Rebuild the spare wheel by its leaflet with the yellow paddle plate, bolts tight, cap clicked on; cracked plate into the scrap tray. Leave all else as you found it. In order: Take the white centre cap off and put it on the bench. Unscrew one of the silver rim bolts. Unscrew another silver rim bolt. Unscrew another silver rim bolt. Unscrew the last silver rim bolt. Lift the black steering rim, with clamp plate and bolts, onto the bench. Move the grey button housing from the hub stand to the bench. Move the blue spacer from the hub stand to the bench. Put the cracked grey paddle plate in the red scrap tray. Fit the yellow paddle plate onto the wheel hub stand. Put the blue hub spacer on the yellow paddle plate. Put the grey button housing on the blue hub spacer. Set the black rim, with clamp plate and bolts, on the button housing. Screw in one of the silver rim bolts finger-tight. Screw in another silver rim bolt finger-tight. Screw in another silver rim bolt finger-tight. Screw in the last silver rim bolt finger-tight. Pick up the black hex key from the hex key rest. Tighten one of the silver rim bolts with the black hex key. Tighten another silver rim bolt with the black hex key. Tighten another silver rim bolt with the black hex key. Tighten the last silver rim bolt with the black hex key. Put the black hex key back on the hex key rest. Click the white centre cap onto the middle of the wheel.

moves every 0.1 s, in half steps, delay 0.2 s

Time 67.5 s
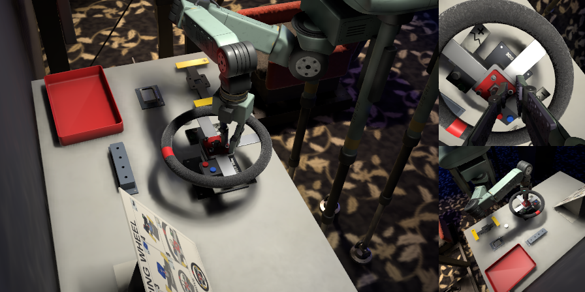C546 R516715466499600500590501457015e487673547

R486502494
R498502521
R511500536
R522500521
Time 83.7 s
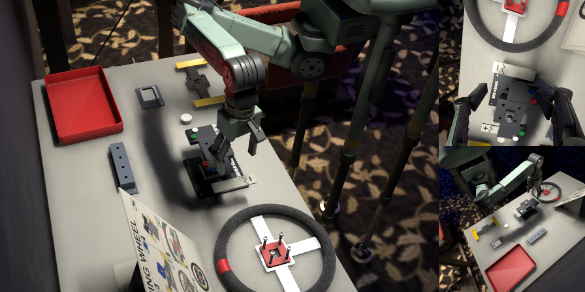C546 R517711453500600499414499450086e489667538

R463506564501524499500
R477522537501514499500
R489530515
R498522504501502501500
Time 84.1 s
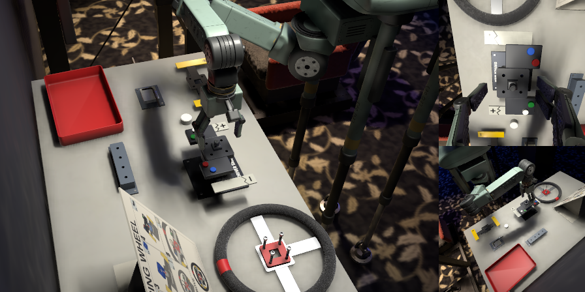C546 R509712467500600499406500465086e490669554

hold
R500500500500500500500
hold
hold
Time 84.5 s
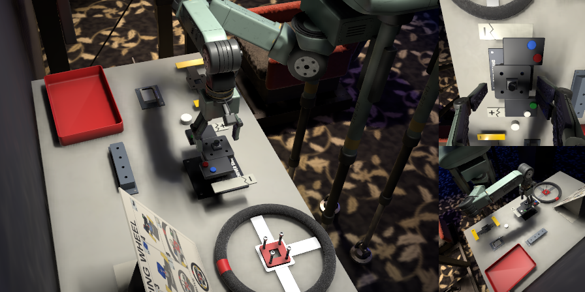C546 R508715467500600500406499466086e489669554

R500502500
R500512500
R500524500
R500528500
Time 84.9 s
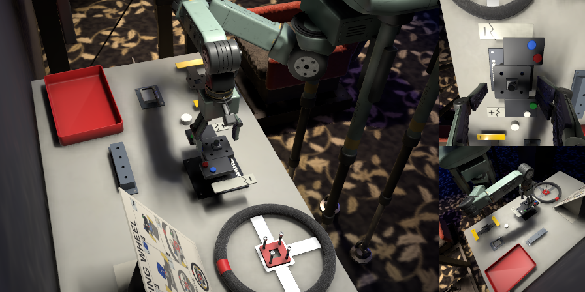C546 R508716467500600500406500466086e489670554

R500524500
R500514500
hold
hold
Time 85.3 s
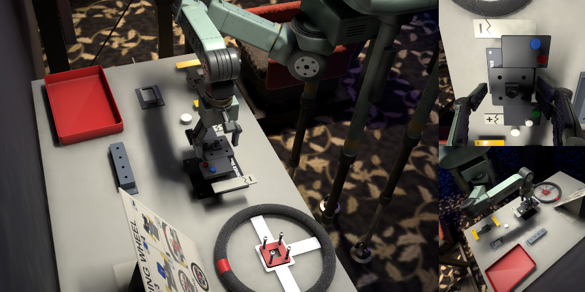C546 R508721467500600500406500466086e489672555

R501500499500500500481
hold
hold
hold
hold
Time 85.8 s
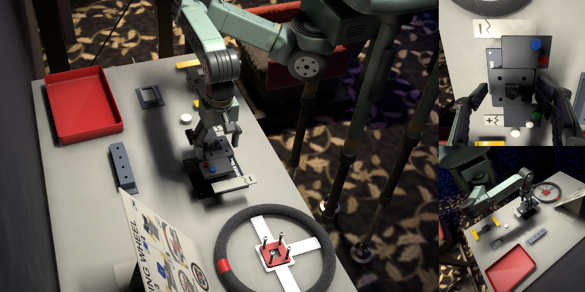C546 R508721467500600500406500466078e488672554

hold
hold
hold
R500472500
R499446501
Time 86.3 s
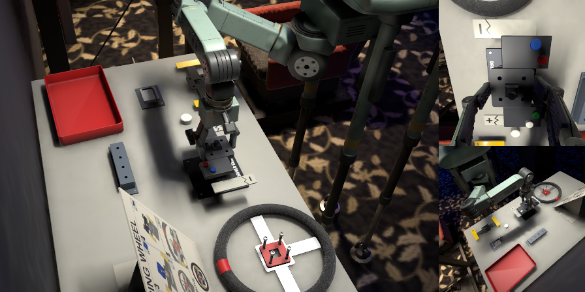C546 R508721467500600500406500466072e488672554

R499438501
R494450505
R478466517
R462486535
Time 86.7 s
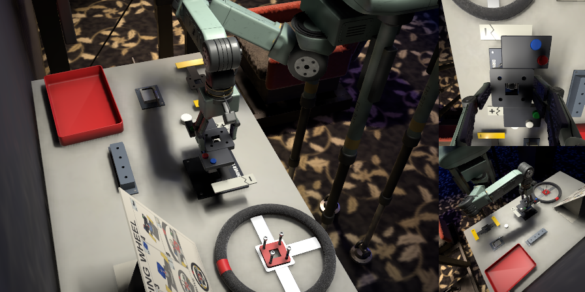C546 R508711467500600500406500466072e490667554

R443506553
R432520562
R428526566
R429528565e520508566
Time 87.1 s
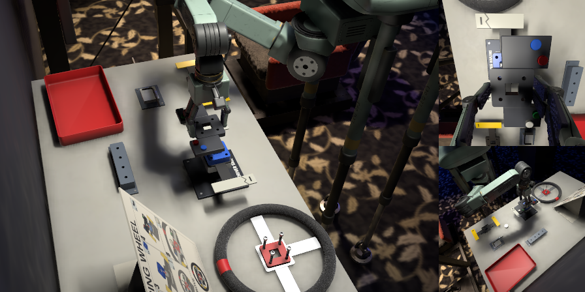C546 R498709476500600500406500466072e491672566

R428528566e526500563
R429526565
R431530564
R437540558
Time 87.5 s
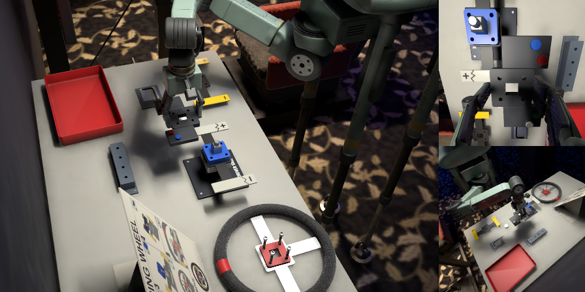C546 R482715491500600500406500466072e495675579

R453560543
R473576524
R488582511
R497576503
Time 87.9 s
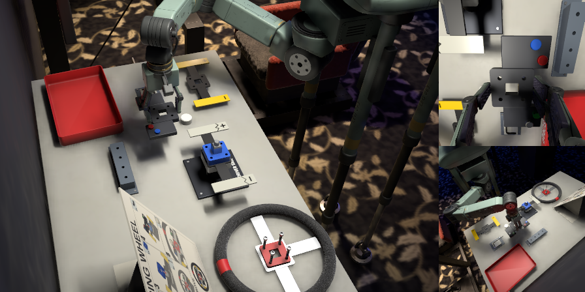C546 R470726501500600500406500466072e497684587

R500562500
R500546500500500500513
R501524499
hold
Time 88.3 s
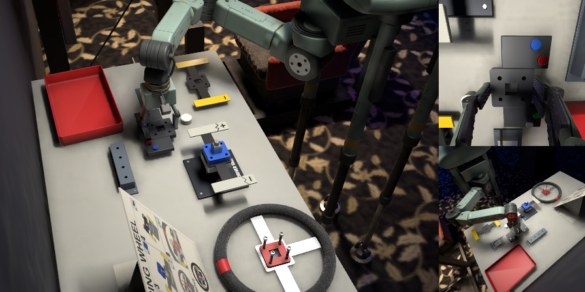C546 R469742502500600500406500466072e496690588

hold
hold
hold
R500466500
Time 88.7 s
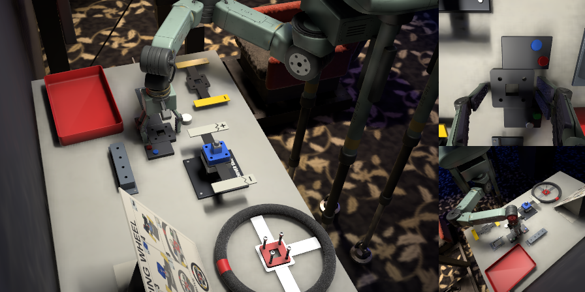C546 R469744502500600500406500466085e496691588

R500430500
R500410500
R506406495e509436489
R527418476e511424479
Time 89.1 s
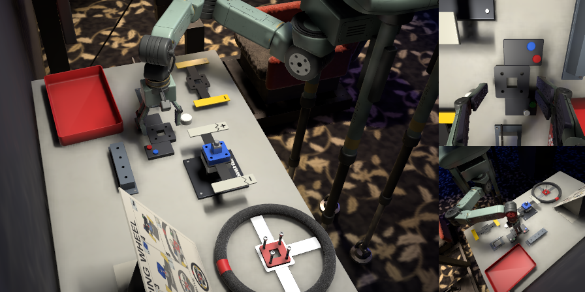C546 R469731502500600500406500466085e497684587

R549432455500500500487e503434465
R566454439
R577472430
R578482428
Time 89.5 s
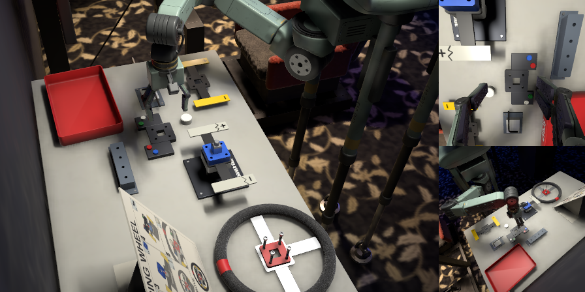C546 R479716493499600500406499466082e498671581

R578482428
R577482430
R577482430e476498427
R566496439e475512431
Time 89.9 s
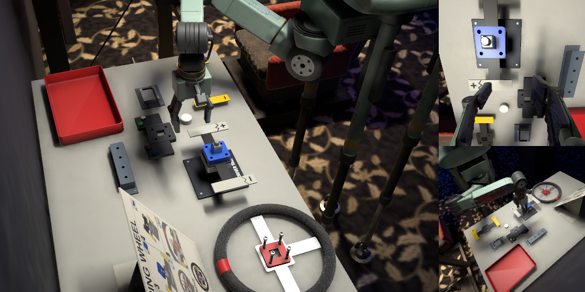C546 R496712478499600500406499466072e495664567

R553514451
R531530472
R512540489
R501530499
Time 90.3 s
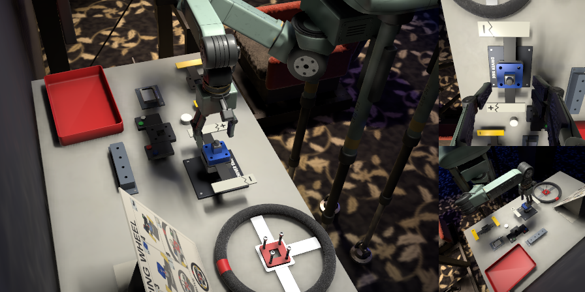C546 R508714467499600500406500466072e491665555

hold
hold
hold
hold
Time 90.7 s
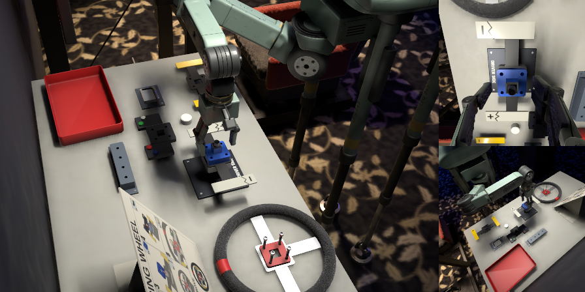C546 R508718467500600500406500466072e491667555

R500512500
R500524500
R499528499
R500526500
R500514500
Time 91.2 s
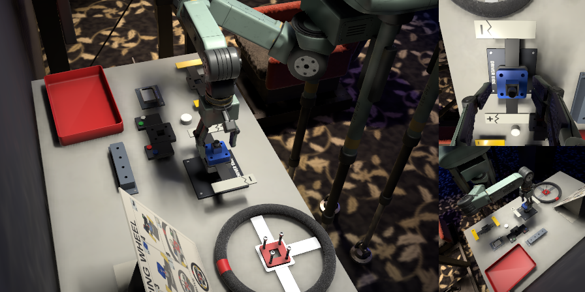C546 R508720467500600500406500466072e490668555

hold
hold
R500500500500500500481
hold
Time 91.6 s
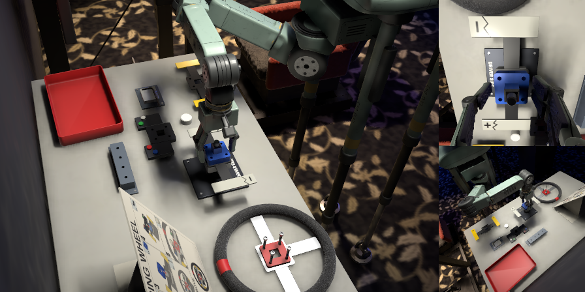C546 R508724467500600500406500466072e490669555

hold
hold
hold
hold
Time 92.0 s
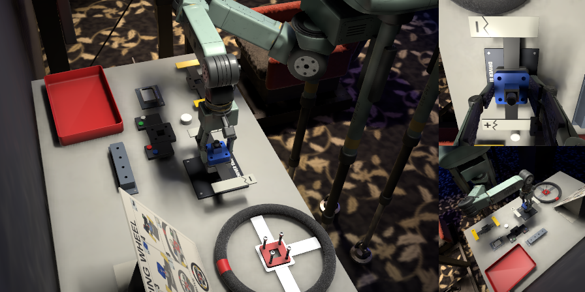C546 R508724467500600500406500466058e490669555

hold
R500500500500500500494
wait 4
R500470500
R500440500
R500428500
R497432500
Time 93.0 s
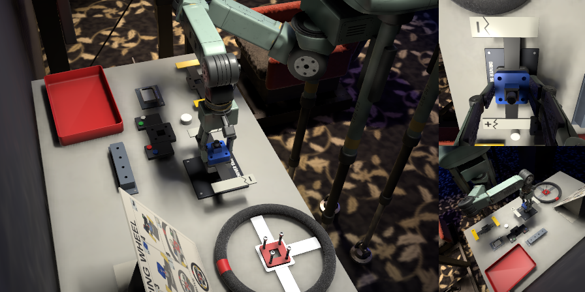C546 R508720467500600500406500466057e491667555

R486450497
R472470493
R457496488
R441518483
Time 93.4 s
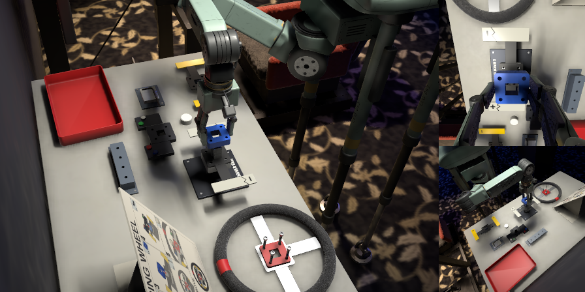C546 R506707467500600500406500466057e492663554

R426530478
R415536478
R412542478
R415550478
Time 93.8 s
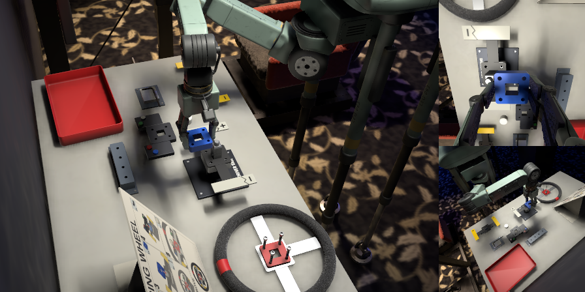C546 R492711463501600500406501466057e490667551

R434568482
R458584487
R480588493
R496582498
